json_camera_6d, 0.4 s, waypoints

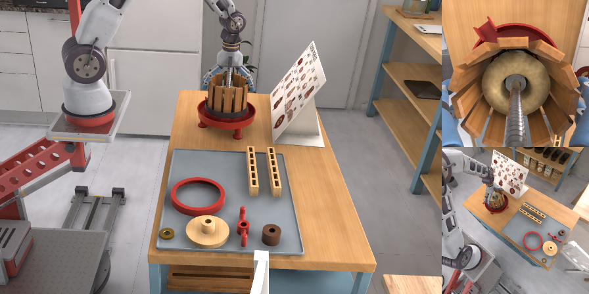R 27 -220 1675, -5 85 53, 100 5 2, 126, tips 19 -86 138, 18 88 137, -18 88 137, -18 -86 138. Base. Camera 859, 5 -85 -53
{"arm": {"position": [0.027, -0.220, 1.675], "rotation": [0.007, -0.530, 0.848, 0.999, 0.046, 0.021], "gripper": 0.126, "thumb": [0.019, -0.086, 0.138], "index": [0.018, 0.088, 0.137], "middle": [-0.018, 0.088, 0.137], "ring": [-0.018, -0.086, 0.138]}, "base": [0.000, 0.000, 0.000]}

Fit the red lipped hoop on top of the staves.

{"arm": {"position": [0.027, -0.253, 1.645], "rotation": [-0.045, -0.539, 0.841, 0.997, 0.022, 0.067], "gripper": 0.126, "thumb": [0.018, -0.094, 0.133], "index": [0.018, 0.096, 0.132], "middle": [-0.018, 0.096, 0.133], "ring": [-0.018, -0.095, 0.133]}, "base": [0.000, 0.000, 0.000]}
